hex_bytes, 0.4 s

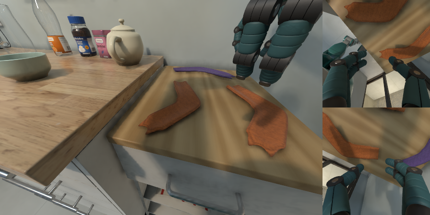R 256 44 346, 0 100 -1, -32 1 95, 49, tips 0 -38 146, 12 29 147, -12 29 147. L 126 32 133, 0 100 -1, 80 1 60, 51, tips 0 38 146, 12 -30 147, -12 -30 147. Base. Camera 351, 0 59 81, 100 0 0

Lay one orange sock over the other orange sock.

7D58229E080A802986BFF80082F7FF8007E77FE8007E77FE5E99C2A667FA7FE677C0B8007C47F28008177F18008177F1800800800
